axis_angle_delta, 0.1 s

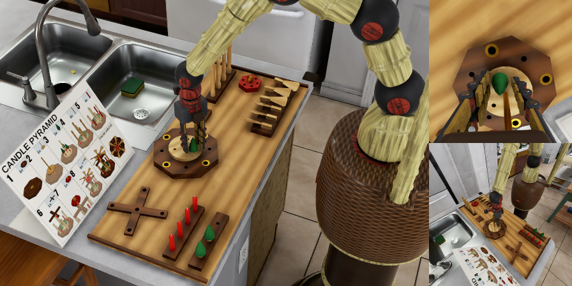R 606 39 84, -1 0 -100, 60 80 0, 38. Base. Camera 94 1247 1385, 24 -67 -70, -94 -34 0

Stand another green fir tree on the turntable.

position: -0.1 0.0 2.5
